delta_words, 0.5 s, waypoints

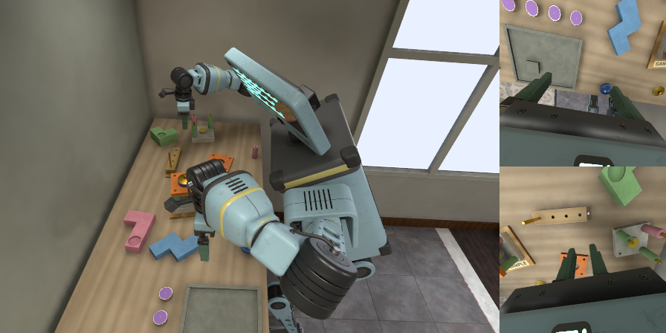R -231 724 1130, -1 100 0, -15 -1 99, 26. L -63 660 495, 0 100 0, 5 0 100, 110. Base. Camera 1717, 4 64 77, 100 -7 0

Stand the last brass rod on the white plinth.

R left 47 down 26 near 116 tipaway 0 L right 0 B500500500
